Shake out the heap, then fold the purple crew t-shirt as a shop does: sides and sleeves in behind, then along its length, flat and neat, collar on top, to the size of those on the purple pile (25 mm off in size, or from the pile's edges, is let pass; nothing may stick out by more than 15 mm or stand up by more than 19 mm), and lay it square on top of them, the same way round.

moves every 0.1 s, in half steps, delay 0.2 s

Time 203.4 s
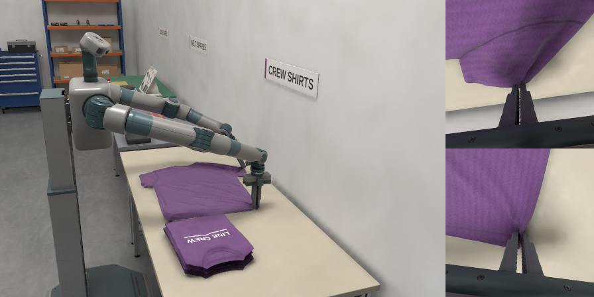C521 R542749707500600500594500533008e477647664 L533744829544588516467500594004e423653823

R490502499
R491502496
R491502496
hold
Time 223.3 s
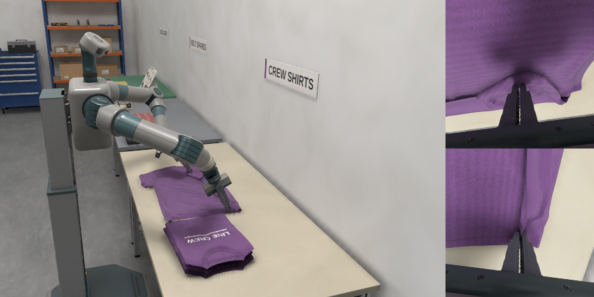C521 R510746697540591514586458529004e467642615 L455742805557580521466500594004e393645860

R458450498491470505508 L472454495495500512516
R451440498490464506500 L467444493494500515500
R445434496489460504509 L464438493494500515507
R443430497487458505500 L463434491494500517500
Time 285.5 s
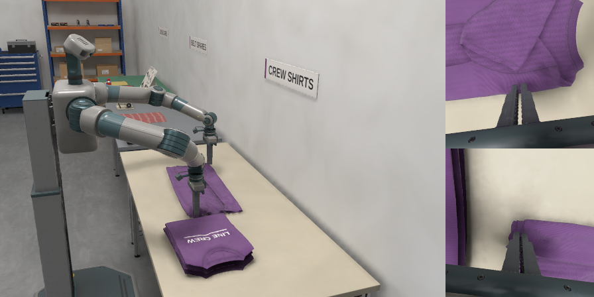C521 R470747684500600500467500594003e455635614 L481734815500600500467500594007e402638833

R481502495
R485500494
R489500497
hold
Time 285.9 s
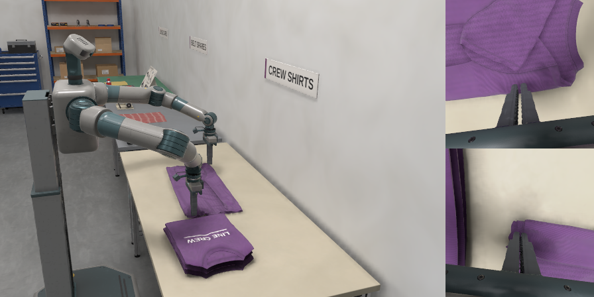C521 R468748684500600500467500594003e454635612 L481734815500600500467500594007e402638833

hold
hold
R497494499 L492488490500500500511e503488496
R497486499 L485474481500500500529
R497474499 L476456465
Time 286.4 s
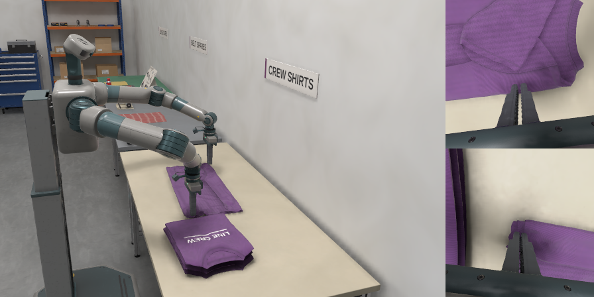C521 R467748683500600500467500594003e454635612 L481734815500600500467500594007e402638833

R498466501 L470442455500500500522
R498456501 L463432445
R500452500500498500520 L458426441500500500515
R506440503 L452426438
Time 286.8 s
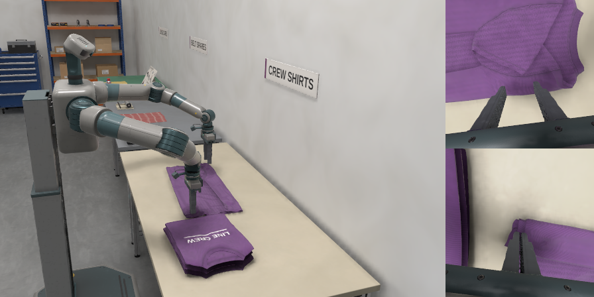C521 R467744683500600500467500594003e454634611 L478728810501600500467500594058e401633835

R515432506500500500536 L445428439498500501513
R521420509500500500500 L437432441
R529412511500500500528 L431434442499500503513
R532408512 L429436443
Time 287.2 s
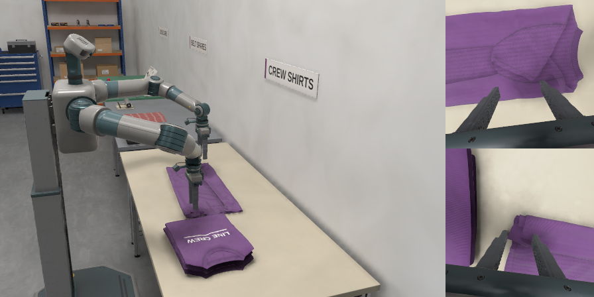C521 R468735684500600500467500594051e453629609 L471716800501600500467500594086e398624839

R532408512500500500524e505450509 L429436443499500503510e494476506
R531412510 L430440445e487458510
R528416509500500500512 L435444449498500501506
R525430509 L445452459
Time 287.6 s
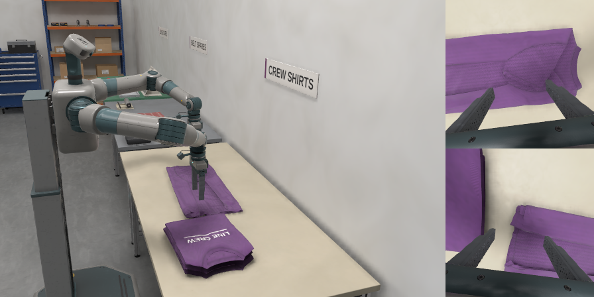C521 R474720685500600500467500594103e453622609 L460706790500600500467500594109e395617842

R517444506 L456462467
R509466504 L472476479
R504482503
hold
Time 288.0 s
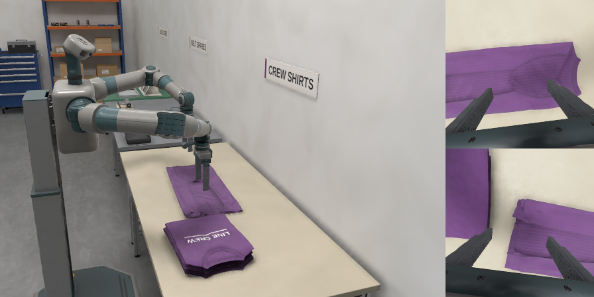C521 R478709687500600501467499594115e453616609 L451699784501600500467500594115e393611843

hold
R498498501
hold
B503496500
B509486500
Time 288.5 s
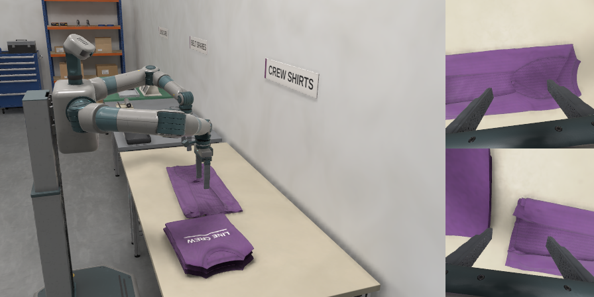C521 R478708687500600500466500594115e453615609 L450698783500600500467500594115e393610843

B518473500
B525463500
B527460499
B524465499
